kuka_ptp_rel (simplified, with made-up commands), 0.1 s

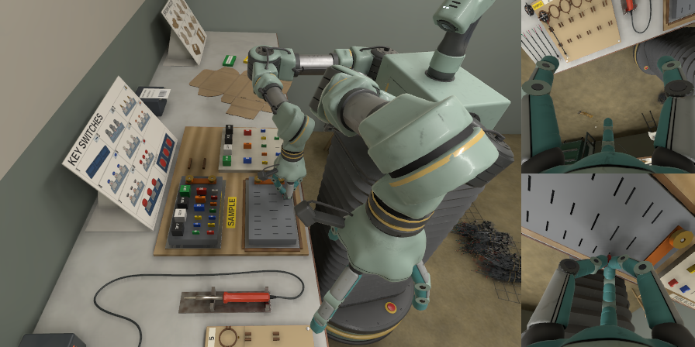R joints 93 11 -97 112 -121 100 -10, 389 21 72, 0 0 -100, -18 -98 0, 0, tips 0 -9 144, 5 5 144, -4 5 144. L joints 114 -10 75 86 -59 -141 61, 430 439 353, 0 0 -100, 0 -100 0, 142, tips 0 82 147, 71 -41 147, -71 -41 147. Torso joints 307. Base. Camera 617 605 754, -17 -69 -70, -98 21 4

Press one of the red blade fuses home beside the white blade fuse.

R: GRIP(50.0)
